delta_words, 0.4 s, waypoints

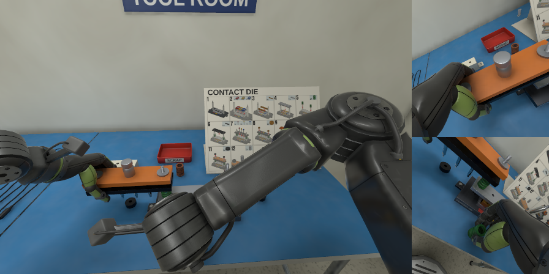R -51 388 220, 1 100 -1, -7 1 100, 19, tips 15 29 124, 21 63 126, 4 63 126, -13 58 122, -28 59 110. L -244 338 317, 29 96 3, 6 1 -100, 35, tips 15 -17 124, 20 -72 125, 3 -61 125, -13 -63 122, -28 -64 109. Base. Camera 425, 0 51 86, 100 0 0

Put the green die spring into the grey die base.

R right 15 up 73 away 17 tipaway 0 close 15t501515496i499492497m500494497r500499500l500500500 L up 4 tipaway 0 close 15t502478495i500509499m501505498r501505499l500500500 B500500500
